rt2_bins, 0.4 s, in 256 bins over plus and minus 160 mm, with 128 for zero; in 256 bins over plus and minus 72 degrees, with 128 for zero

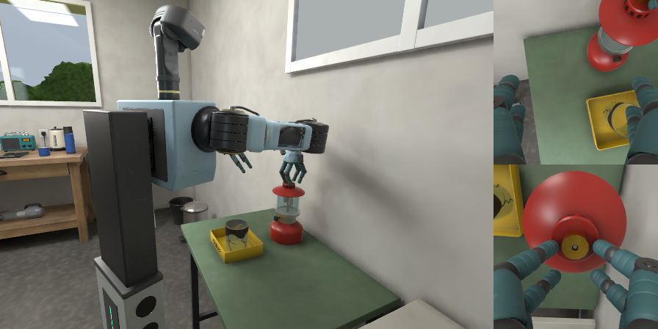R 570 -114 287, 0 0 -100, 95 -32 0, 34, tips 18 -25 131, 19 25 131, -19 25 131, -19 -25 131. L 491 108 330, 45 -31 -84, -56 -83 0, 112, tips 18 66 131, 19 -66 131, -19 -67 131, -19 66 131. Base. Camera -348 -670 600, 72 65 -23, 67 -74 2

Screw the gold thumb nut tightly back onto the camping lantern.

0 136 130 128 128 128 186 233 128 134 128 128 121 128 128 123 128 128 133 128 128 128 128 128 128 128 0 128 128 128 128 128 128 128 128 128 128 128 128 128 128 128
